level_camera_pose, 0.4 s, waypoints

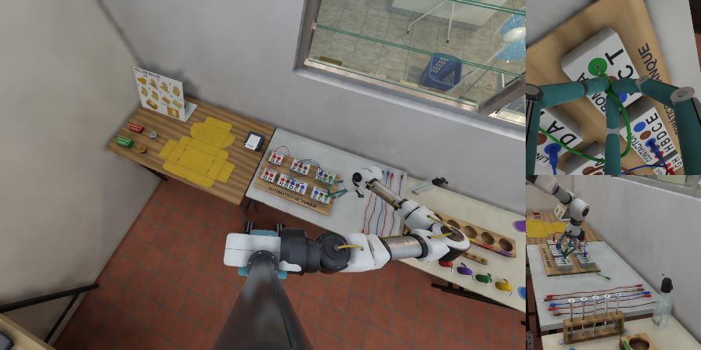R 411 1095 298, -37 92 -8, -92 -38 -11, 6, tips 0 -13 201, 6 2 201, -9 4 202. Base. Camera 1208, -1 93 36, 100 1 0
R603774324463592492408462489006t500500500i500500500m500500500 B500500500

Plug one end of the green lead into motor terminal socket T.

R603776324462592494409461489000t500505498i499499499m503495498
